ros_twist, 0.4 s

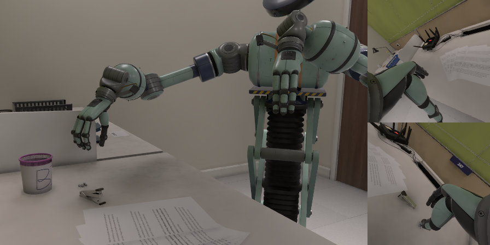R 625 -525 135, 2 0 -100, 95 -32 2, 40, tips 15 21 124, 21 75 125, 4 78 125, -12 78 122. L 644 -1 277, 0 0 -100, -100 0 0, 96, tips 15 12 123, 21 -106 124, 4 -106 125, -13 -107 122. Camera 1585 36 403, -94 -28 -18, -29 96 1

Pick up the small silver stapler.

right_twist: {linear: {x: 0.148, y: -0.002, z: -0.144}, angular: {x: 0.00, y: -0.03, z: -0.22}}
right_gripper: {position: 0.046}
right_thumb: {thumb_x: 0.001, thumb_y: 0.001, thumb_z: -0.002}
right_index: {index_x: 0.000, index_y: 0.000, index_z: 0.000}
right_middle: {middle_x: 0.000, middle_y: 0.000, middle_z: 0.000}
right_ring: {ring_x: 0.000, ring_y: 0.000, ring_z: 0.000}
left_twist: {linear: {x: 0.000, y: 0.000, z: 0.000}, angular: {x: 0.00, y: 0.00, z: 0.00}}
left_gripper: {position: 0.096}
left_thumb: {thumb_x: 0.000, thumb_y: 0.000, thumb_z: 0.000}
left_index: {index_x: 0.000, index_y: 0.000, index_z: 0.000}
left_middle: {middle_x: 0.000, middle_y: 0.000, middle_z: 0.000}
left_ring: {ring_x: 0.000, ring_y: 0.000, ring_z: 0.000}
